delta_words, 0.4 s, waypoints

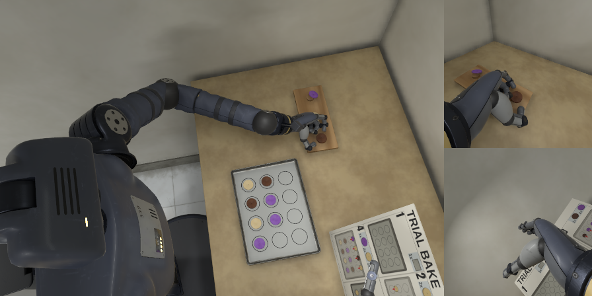R 244 721 6, 62 -17 76, 76 -11 -64, 96, tips 15 -12 123, 21 106 124, 4 106 125, -13 107 122, -28 104 102. L 186 1047 450, 53 74 -41, -60 0 -80, 30, tips 16 -16 107, 16 -78 108, 6 -43 74, -10 -41 66, -21 -39 59. Camera 1091, -11 92 38, 99 12 0

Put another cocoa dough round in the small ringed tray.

R right 0 tipaway 0 L right 5 down 3 away 8 tipaway 0 open 1t499500501i501500500m500500500r500500499l500500500
